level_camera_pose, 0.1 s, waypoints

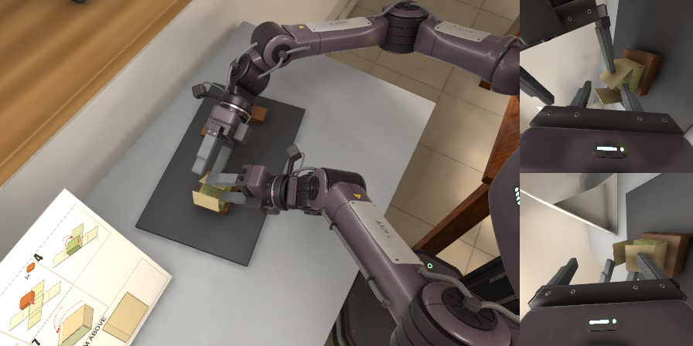R -80 695 393, -38 42 -83, 17 91 38, 110. L -58 735 375, -87 43 26, 41 90 -12, 55. Base. Camera 835, 3 87 49, 100 -3 0
R480674348462542417517591538110 L486684344413543526541590488055 B500500500

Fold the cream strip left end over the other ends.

R481676350463543418516591539110 L487684331413542526541591489055
